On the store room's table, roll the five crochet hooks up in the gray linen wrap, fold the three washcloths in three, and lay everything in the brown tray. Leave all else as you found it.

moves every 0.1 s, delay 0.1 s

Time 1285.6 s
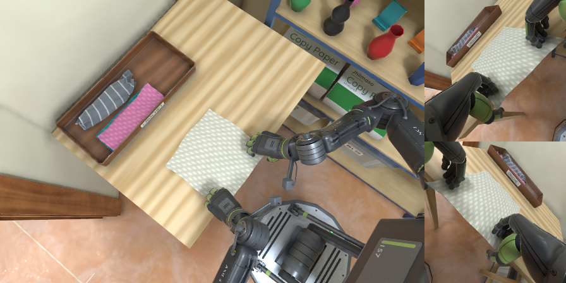C576 R541727299505600498409506541038t514520624i522572625m504573625r487574622l472576609e627693326 L513726262504600496564494423038t515480624i521427626m503427625r487426622l472424609e496683174

R504503500505500510500i500501501 L502503497508500507500
R503503500505499511500t501501500i499501501r500496500l500496500 L502503497509500507500
R503503499505499511500t501500500r501500500l500500499 L502504497509500507500
R502504500505500511500m500500501l500501500 L501504498509500508500i501499499
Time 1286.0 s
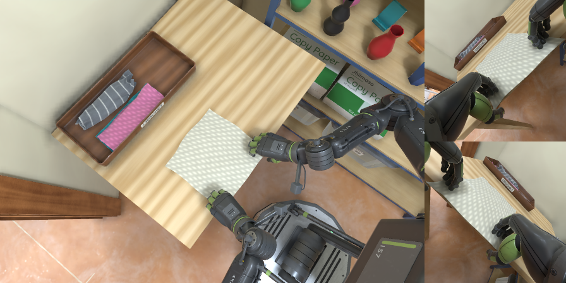C576 R542729299488599505409487540038t515520624i521573625m505574625r487572622l472574609e636695325 L513728262492599510564513424038t515480624i521426626m503427625r487426622l472424609e498687168

R502504500505500511500m499500501r500502500l500502500 L501504498509500508500
R502504500505500511500m499501501r500498500l500498500 L502504498509500508500m501500501
R502504499506500512500t500501500m499500501r500499500l500499500 L502504498510500508500i500499500m501499501e505508490
R502505499506501512500i500499500r500497500l500497500 L501504498510500508500i499498501r500502500l500501500
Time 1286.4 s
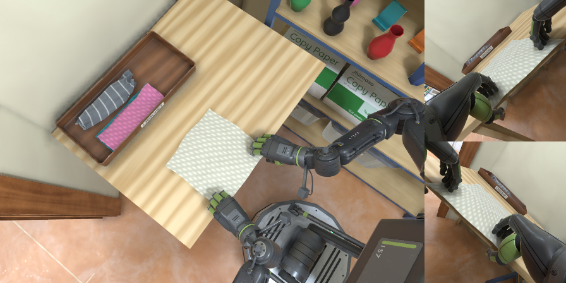C576 R542730299474596512412471539038t515520624i521573626m504573625r488573622l472575609e642697323 L513729262482596521562528426038t515480624i522426625m504427625r487426622l472424609e500690165

R502505499505501512500t500505500i500497500m500499500r500495500l500495500 L501504499510500508500t501496500i499501500m500500501r500505500l500504500
R502505500505500513500t499500500i500499500r500497500l500497500 L501504499511500509500t500499500i499503500m500501500r500502500l500501500
R501505500506500514500t500504500i500497500m500498500r500496500l500496500 L501504499512500510500t500497500i500502500r500503500l500504500
R500504500507500514500t500501500i500498500m500497500r500502500l500502500e515508488 L501505499513500511500t500499500i500503500m500503500r500500499l500501500
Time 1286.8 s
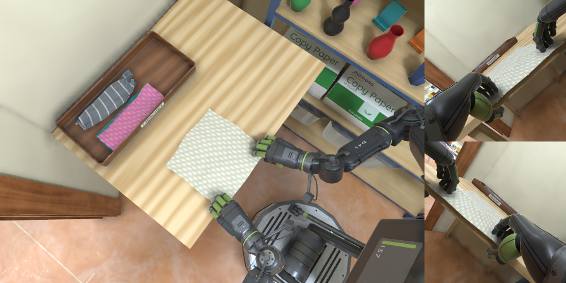C576 R542731299456588519420452536035t515522624i521572626m504573625r488569622l472571609e649701319 L513730262470588536557547432036t515478624i521427625m504427625r487429622l472426609e503694161

R500504500506500513500t500504500i500497500m500499500r500498500l500498500 L500504500512500510500t500498500i501500500m500501500r500503500l500503500
R500504500505500512500t500501500m500497500r500501500l500501500 L500503500511500509500t500493499i500503500m500502500l500502500
R500502500504500510500t500504500i500497500m500499500r500496500l500496500 L500502500509500507500t500499500i500501500m500501500r500503500l500503500
R501501500504500507500t500501500m500497500r499500500l500499500 L501501499506500505500t500496500i500503500m500502500
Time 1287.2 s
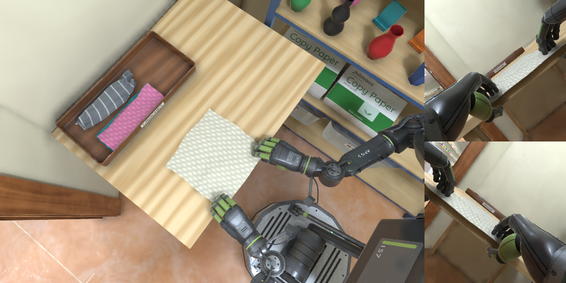C576 R541732299440575527431434531030t515525624i521570626m504570625r488568622l472570609e656705313 L512731262457575551548567443029t515473624i521429625m504429625r487432622l472430609e508700156

R501501500503500506500t500503500i500497500m500499500r500496500l500496500 L501500499504500504500t500502501i500499500m499500500r500502500l500502500
R502501499502500505500t500501500m500496500r500500499l501500500 L502499499504500503500t500497500i500502500m500501500
R502500498502500504500t500503500i500496499m500499500r500496500l500496500 L502499498503500503500t500500501i500504500m500504500r500500501l501500500
R503500498502500504500t500501500m500496500r500499500l500499500 L502500497503500502500t500497500i500502500m500501500r500501500l501501500
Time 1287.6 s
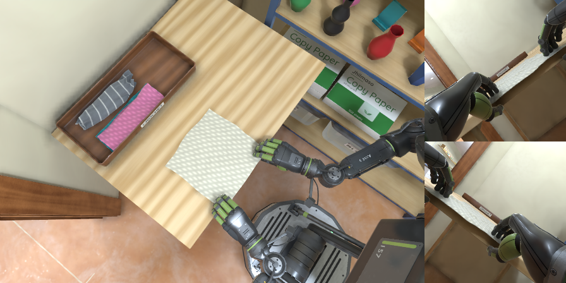C576 R542732299434570529436428528025t515528624i521568626m504568625r487566621l473567609e658706310 L513731262454570555545572447027t515472624i521431625m504431625r487433622l472432609e510702155

R503500498501500503500t500503499i500496499m500499499r500496500l500496500 L502499497503500502500t500499500i500503500m500504500
R504499498501500502500t500501500i500496500m500496500r500499500l499500500 L502499497502500502500t500496499i500501500m500501500r500504499l500504500e499499499
R505499498501500502500t500503500i500498500m500499500r500498500l500498500 L502499496t500492498i500504499m500502499
R505499498t500507499i500496499m500498500 L502499496501500501500t500499500i499500500m500501500r500503500l500503500
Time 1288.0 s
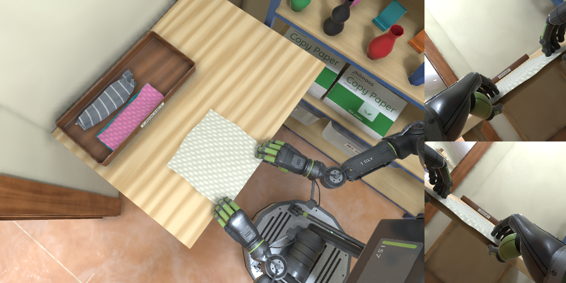C576 R543732298432567530439426527021t516530624i521566626m504566625r487563622l472565609e660707309 L513731261452567557543574449022t515470624i521433625m504433625r487436622l473434609e510702155

Rt500501500i500497500r500497500l500497500 L502499497t500496499i500502500m500502500r500502500
Rt500505499i500495499m500497499r500496500l500497500 L501499499t500502500i500499500m500500501
Rt500499500i500499500m500499500r500498500l500498500 Lt500495499i500503500m500501500l500501500
Rt499497501m500498500r500503500l500504500 Lt501491498i500505499m500503499r500501500
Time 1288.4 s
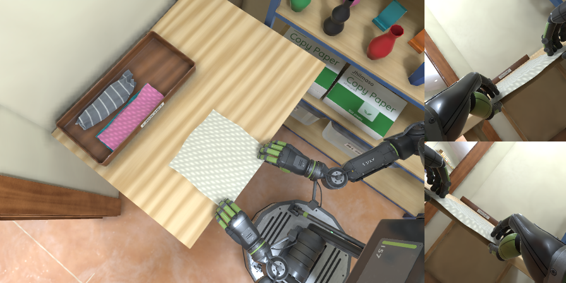C576 R544732298431566530440425527014t516534623i521563625m504565625r487561622l472562609e661706309 L514731260452566557543575449017t515467623i521435625m504434625r487438621l473436609e510702154

Rr500504499l500504500 Lt501489497i500506498
Rm501498500 Lt501493498i500505499m500503499r500502500l500501500
Rr500501500 Lt500500501i500502500l500502500
Rt500499500 L500501500t499504501i500501500m500500501
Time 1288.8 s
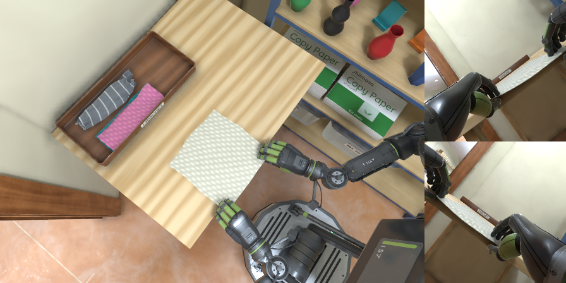C576 R544732298431566530440425527018t515531624i521564625m504565625r487565621l472566609e661706309 L514730260452566558542575450006t516459622i521438624m504437624r487440621l473437609e510702154

Rm500497500 Lt499504501r500501500l500502500
Lt499503501r500502500
Lt500503501i500500501
Lr500501500
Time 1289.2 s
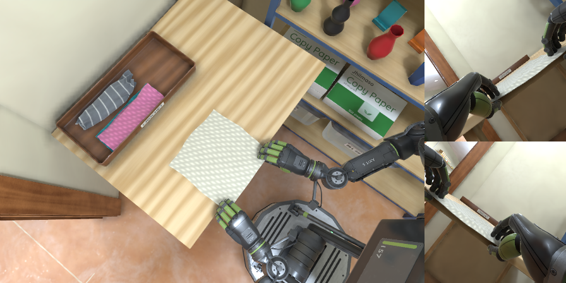C576 R544732298431566531440425527019t515530624i521564625m504564626r487564622l472566609e661706309 L514731260452566558542575450011t515463623i521438624m504437625r487441621l473439609e510702154

Lt500502501i500499501
Rm500497499 Ll500501500
hold
R499500501501500503500 L499500500501500501500m500501500r500501500
R499500501503500507500 L499500501505500504500i500501500
R499500500504500509500m500498499 L499499501506500505500
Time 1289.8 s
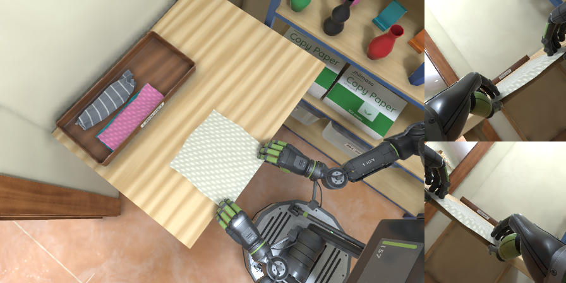C576 R544731298429563531442423526018t515530624i521564625m504563626r487564622l472566609e661707308 L514730260451564559541577451013t515465624i521437626m504437625r487442621l473440609e511703154

R499499500503500507500 L500498500505500504500t500505500i500499500m500499500r500493500l500493500
R499497500502500504500t501503500i500499500r500493500l500494500 L500497500503500503500t500503500i500501500m500501500r500495500l500495500
R498496500t501508498i500497499m500498500 L500496501i500501500
R499496500499500499500t500502499i500499500m500500501 L499495501500500499500t500497500r500505500l500505500
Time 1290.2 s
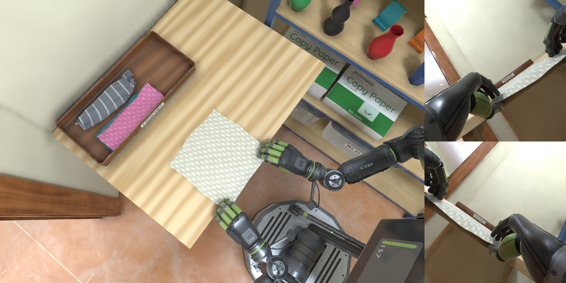C576 R543731298424556534449417522016t515531624i521563625m504561625r487561622l472563609e661708306 L514730261447558562537582456016t515468624i521438626m504437625r487438621l472435609e511704154

R499495500499500498500t500506498i500497499m500499500l500498500 L499495500499500498500t501492498i500504499m500501499
R499494500499500497500t499500501i500498501m500497500r500501500l500501500 L500495500498500498500t500499500i500501500m500501500r500506500l500506500
R499494500498500496500i500497500m500497500l500501500 L500495500498500498500t500496499i500504499m500502499
R500495500498500495500t500500501i500497500m500496500r500499500l500499500 L500496500497500498500t499500501i500503500m500504500r500501500l500501500
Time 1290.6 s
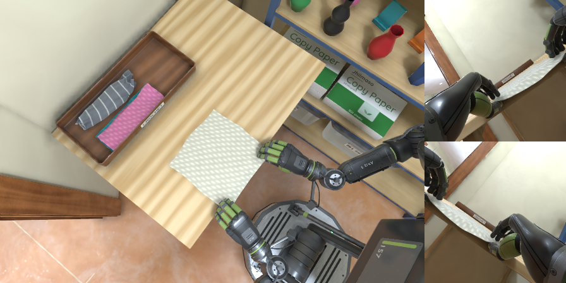C576 R543729298426559533446419524008t515536623i521560625m504559625r487558622l472560609e661708307 L514728261449560561539580454010t516464623i521440625m504439625r487443622l472441609e511703154

R500496500498500494500i500499500m500499500r500496500l500495500 L500496499495500497500m500504500r500499500
R500495500497500493500t501505498i500497499m500499499r500495500 L500496499494500495500t500498501i500503501m500504501r500505500l500505500
R500495500496500491500t500504500i500496500m500495500r500494500l500495500 L500496500493500494500t500497500i500504500m500504500r500505500
R500496499497500492500m500496500r500494500l500495500 L500496500494500495500t500496500i500505500m500505500r500505500l500506500
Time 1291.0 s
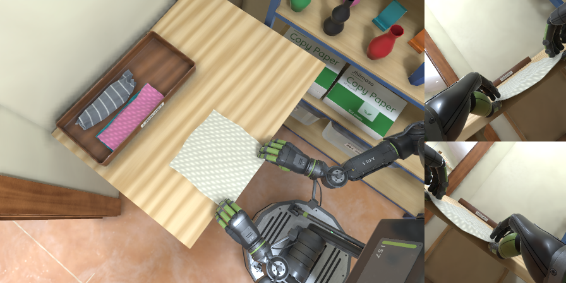C576 R543728299431566531440425527006t515537624i521558625m504557625r487555622l472557609e660706309 L514727261452566557543575449005t515463624i521443625m504443625r487444622l472442609e510702154

R500498499m500496501r500494500l500495500 L500498499497500497500t500496500i500506500m500505500r500505500l500506500
Rt500503500i500496500m500495500r500495500l500495500 Lt500496500i500505500m500505500r500505500
Rt500504500m500495500 Lt500494500i500507498m500505500
Ri500495500m500494499 Lt500492499m500505500
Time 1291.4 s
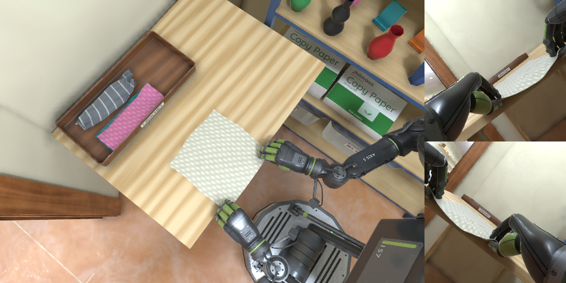C576 R543728298436571529435430529000t515539624i521554625m504552626r487548622l472551609e659705311 L514727261455572554546570445000t515462625i521447626m504448626r487451622l472450610e508700154

Rt500506500i500494499 Lt500493498m500501499
Rt500504500i500494499m500496499 Lt501487495i499507497m500503498
Rt501507498i499496499 Lt502481493i499510496m501504497
Rt501514495i499492497m500495497 Lt502478493i499510496
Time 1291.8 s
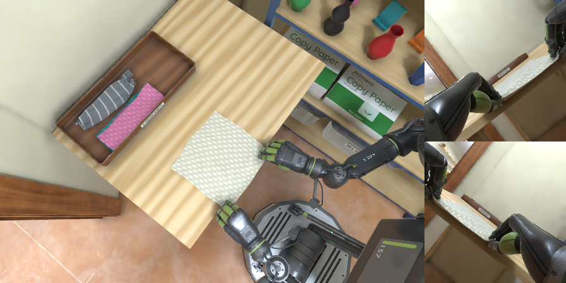C576 R543728298436571529435430529000t515539626i522552626m504550627r487547622l472549609e659705311 L514727261455571554546570445000t514463626i521451625m504451625r487453622l472451609e508700154

Rt502519493i498489496m501493497
Rt502520493m501493497 L500499500
hold
R500500501
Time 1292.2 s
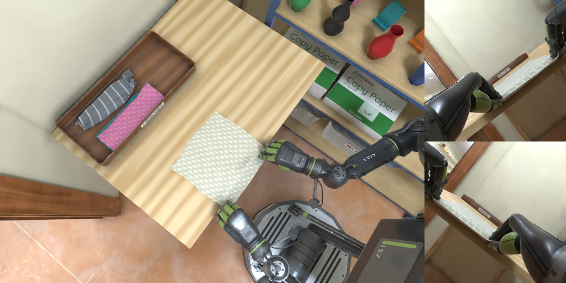C576 R543728299436571529435430529000t514539626i520552626m504548626r487547622l472549609e659705311 L514727261455571554546570445000t514461626i523452625m505451625r487453622l472451609e508700154

hold
R500499500
Ri500490496
L500499499
R500495500499500500500 L500495500e496496502
R499490501499500499500 L499491500499500500500
R498487502 L498487501
